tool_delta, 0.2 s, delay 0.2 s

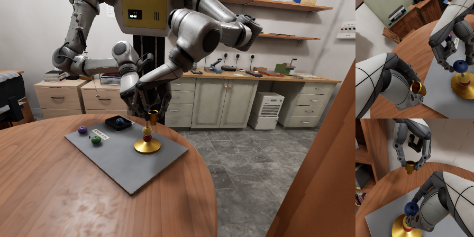R -99 232 525, 42 91 -4, -8 0 -100, 18, tips 14 24 134, 17 70 136, 7 49 68, -11 46 60. L -57 186 413, 0 100 0, 98 0 19, 22, tips 15 -31 134, 25 -70 135, 7 -68 136, -11 -47 60. Base. Camera 392, 3 43 90, 100 -6 0

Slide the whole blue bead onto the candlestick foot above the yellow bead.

R494500511500500500485t501514498i502487497m500500500r500500500 L500500500500500500485t498490497i499506498m500503499r500500500 B500500500
